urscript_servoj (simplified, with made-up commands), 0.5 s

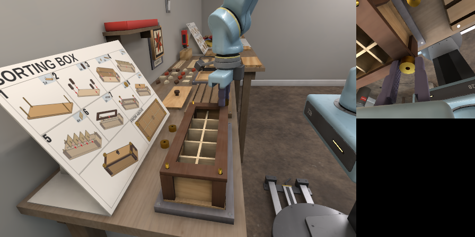R joints -41 36 -45 130 40 39 145, 442 38 84, 0 1 -100, -31 -95 -1, 23. Torso joints 528. Base. Camera 443 574 297, 23 -86 -46, -97 -22 -7
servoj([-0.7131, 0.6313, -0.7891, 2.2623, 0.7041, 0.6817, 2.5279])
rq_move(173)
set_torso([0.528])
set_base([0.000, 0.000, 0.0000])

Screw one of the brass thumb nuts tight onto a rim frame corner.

servoj([-0.7553, 0.6551, -0.8417, 2.2685, 0.7381, 0.7240, 2.7341])
rq_move(254)
